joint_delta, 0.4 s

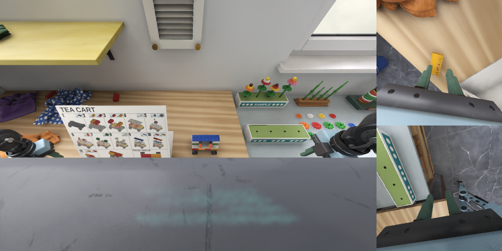R joints 108 100 -110 133 -101 79 -56, 262 -437 173, 0 1 -100, -100 -1 0, 30. L joints 62 91 -84 93 -91 55 38, 294 609 56, 0 0 -100, 60 -80 0, 35. Torso joints 493. Base. Head 0 57. Camera 116 1 624, 54 0 -84, 0 -100 0

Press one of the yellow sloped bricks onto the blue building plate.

L494491496488494490527500 E500499
